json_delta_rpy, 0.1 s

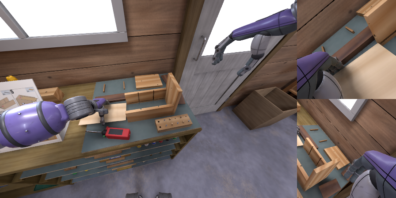R 442 -249 336, 0 0 -100, 82 57 0, 62, tips 15 8 124, 21 85 126, 4 85 125, -12 86 122. L 470 243 25, 1 2 -100, -99 -10 -1, 96, tips 15 20 119, 21 -110 121, 5 -109 125, -12 -109 121. Base. Head 0 49. Camera 160 0 500, 66 0 -75, 0 -100 0

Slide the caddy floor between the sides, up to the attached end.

{"left": {"position": {"x": 0.0, "y": -1.0, "z": 0.0}}}
